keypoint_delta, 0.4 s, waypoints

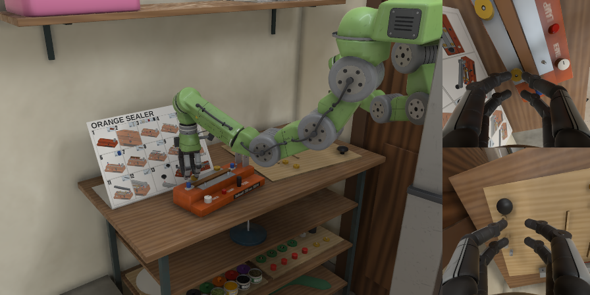R 468 581 1647, 0 100 0, -93 0 -36, 28, tips 18 -22 146, 18 22 146, -18 22 147, -18 -22 147. L -112 622 1279, 0 100 0, 34 0 -94, 15, tips 19 16 147, 18 -16 147, -18 -16 147, -18 16 147. Base. Camera 716, 0 38 92, 100 1 0

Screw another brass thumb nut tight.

R500500500t500500500i500500500m500501500r500500500 L510501491526499521473499479t500500500i500500500m500500500r500500500
